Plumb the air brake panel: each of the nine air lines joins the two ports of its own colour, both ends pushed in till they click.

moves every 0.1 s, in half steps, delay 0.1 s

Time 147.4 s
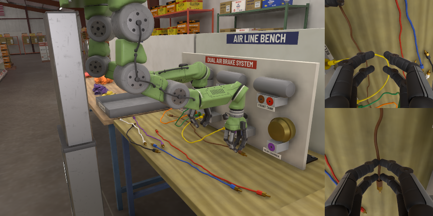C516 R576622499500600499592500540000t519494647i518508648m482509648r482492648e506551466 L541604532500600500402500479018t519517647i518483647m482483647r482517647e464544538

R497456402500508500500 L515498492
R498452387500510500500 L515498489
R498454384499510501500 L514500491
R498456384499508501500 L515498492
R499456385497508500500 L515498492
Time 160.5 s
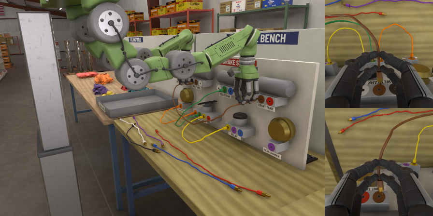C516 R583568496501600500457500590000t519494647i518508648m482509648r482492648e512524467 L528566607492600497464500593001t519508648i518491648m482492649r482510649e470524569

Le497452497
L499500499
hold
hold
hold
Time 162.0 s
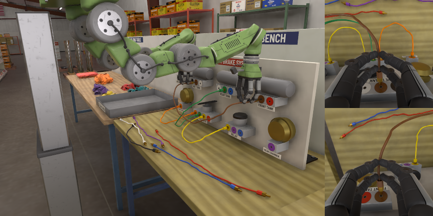C516 R585567496493600497463500593000t519494647i518508648m482509648r482492648e518518469 L530566607492600497464500593001t519508648i518491648m482492649r482510649e471524569

R506496503 L506496503e513486506
R506496503 L504498501e512490505
R506494503 L504496501e510490504
L501498501t500481490i500527486m500528485r500472485e507494504
Lt500486493i500520490m500520490r500479490e506496503
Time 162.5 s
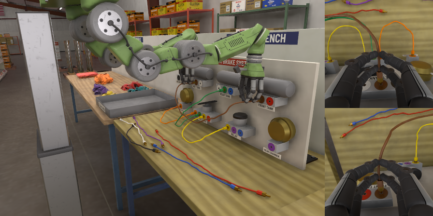C516 R588567497492600496463500593000t519494647i518508648m482509648r482492648e522516471 L532566608491600496464500593001t519508648i518491648m482492649r482510649e473520570

L500498500t500484492i500522489m500523489r500477489
Lt500482491i500525488m500525487r500475487
Lt500480490i500527486m500528485r500472485
Lt500479489i500529484m500530483r500470484
Lt500478488i500530483m500531482r500469482
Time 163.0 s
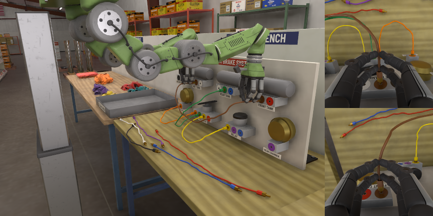C516 R588567497492600496463501593000t519494647i518508648m482509648r482492648e522516471 L532566608491600496464500593001t519508648i518491648m482492649r482510649e474520570

R501496501 L501498499
R509496505 L509498502
R519498509 L517498508
R523500510 L523498510
R526500513 L523500510
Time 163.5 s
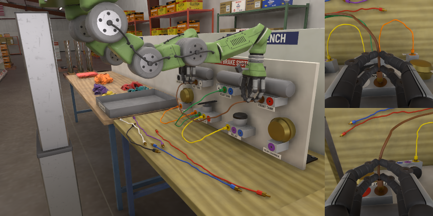C516 R590567498492600496463501593000t519494647i518508648m482509648r482492648e524514472 L534566610491599496464500593001t519508648i518491648m482492649r482510649e475519571

R523500513 L523500510
R523500513 L523500507
R526500513 L524498509
R526498513
R523496513 L523496507
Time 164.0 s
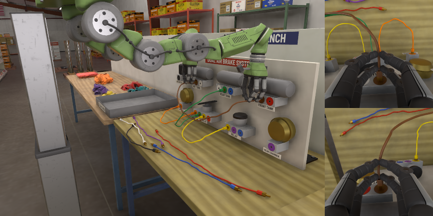C516 R591566499491599495462501593000t519494647i518508648m482509648r482492648e528511473 L535566610490599496464500593001t519508648i518491648m482492649r482510649e479516573

R520496510 L519496506
R507496504 L506496500
R496496499 L494496495
R493498496 L491498495
R493498496 L490498493
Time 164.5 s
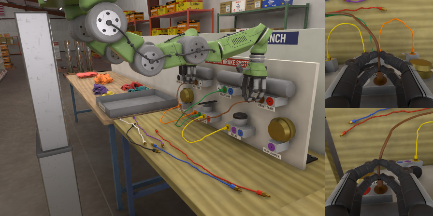C516 R590567499491600496463501593000t519494647i518508648m482509648r482492648e525513472 L535566610491599496464500593001t519508648i518491648m482493649r482510649e476518572

hold
Lt500479489m500530483r500470483
Li500529484m500529483r500470484
R496496499 Lt500478488i500530483m500531482r500469482
Le499490499
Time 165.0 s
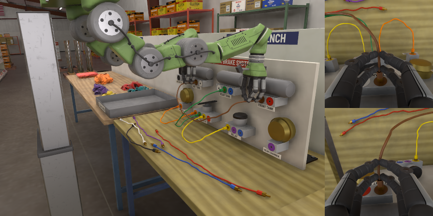C516 R590567499492600496463501593000t519494647i518508648m482509648r482492648e524514472 L534566609491600497464500593001t519508648i518491648m482493649r482510649e475519571

hold
hold
R499498499t499518490i500474485m500473485r500527485 L494498497t500479489i500529484m500529483r500470483
R500498500t499510494i500484491m500483491r500517491 L499498499t500488492i500519489m500518489r500480489
Rt499497498i500500497m500499497r500501497 Lt500501497i500502496m500501496r500497496
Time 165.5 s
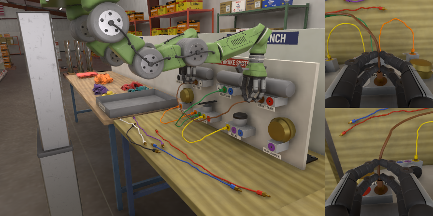C516 R590567499492600496463501593000t519494647i518508648m482509648r482492648e523514471 L534566609491600496464500593001t519508648i518491648m482493649r482510649e475518571

R497494500t499490499i500509499m500508499r500492499 L496496499t500509498i500492498m500491498r500506498
R490482505501504499500t499489500i500510500m500509499r500491499 L486482498500498500500t500509499i500491499m500490498r500508498
R476466511501510499500i500509501m500509500r500491500 L470466500501492499500t500509500i500491500m500490500
R441462535501524499500t500497500i500504500m500504500r500496500 L435464509501478499500t500503500i500496500m500496500r500504500
R411468562500540497500i500501500m500501500 L403472523501464499500i500499501
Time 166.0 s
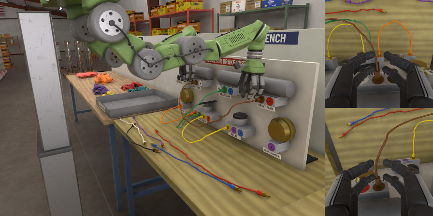C516 R585561503493600498471500596019t518482647i518517647m482518646r482482646e519511472 L528561610492600497457500590020t519518646i518482646m482482646r482517646e470517570

R394490574500548497500e433516523 L387494532500456497500
R389512574500548497500 L384516535500454497500t500499500
R390534567500544497500 L393538535500454500500
R395548559500542500500e431540507 L402550533501454501500r500499500
R399558548500540500500 L408558530501454501500
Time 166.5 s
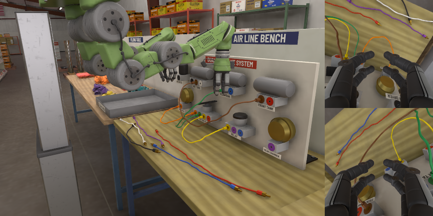C516 R556565521497600500513500599018t518483646i518517646m482518646r482482646e498519475 L500566619497600496424500565019t519517646i518483647m482483646r482518646e449524569

R398562540500536500500 L412562528501456501500
R398564537500534500500 L415562528500458500500
R398568534500532500500e443552491 L415566528501458499500e451516491
R400570533500530500500e447552490 L416570529503460500500e473498491
R401570531500530500500e473524494 L418570531503460500500e462530495
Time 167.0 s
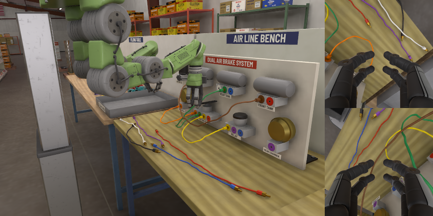C516 R532581531498600500541501591018t518483646i518517646m482518646r482482646e484529473 L479582627499600495406501533019t519517646i518483647m482483646r482517646e438532567

R404570531500532500500 L419568529503460500500
R402570533501532499500 L421568530501458501500
R403566536501532499500 L421564533501458501500
R403566536500534500500 L418564533504458501500
R403564538500534500500 L415560534504458501500
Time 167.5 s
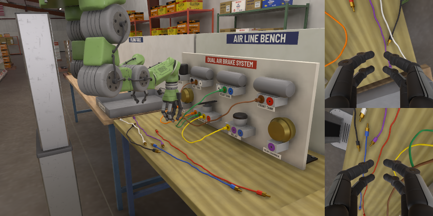C516 R505600540499600500566500575018t518483646i518517646m482518646r482482646e472535471 L457601636500600495400500495019t519517646i518483647m482483646r482517646e428540567

R403562541500536500500 L414558535504458501500
R403558544500538500500 L414554538504456501500
R404554545503540500500 L413552539504456501500
R411548546503538500500 L417544538504458501500
R423538543501534501500 L425534535504464501500
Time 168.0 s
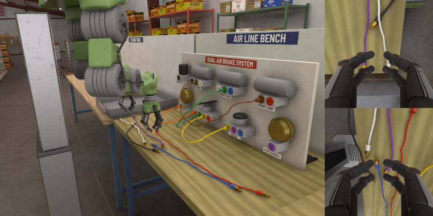C516 R479617552500600499588500547018t518483646i518517646m482518646r482482646e465539477 L433617646501600498410500456019t519517646i518483647m482483646r482517646e421546571

R443526532501526501500 L446524524501474501500
R467514518501516501500 L467512513501484501500
R485504505 L486502503501492501500
R496500499
R500498497 L500496497
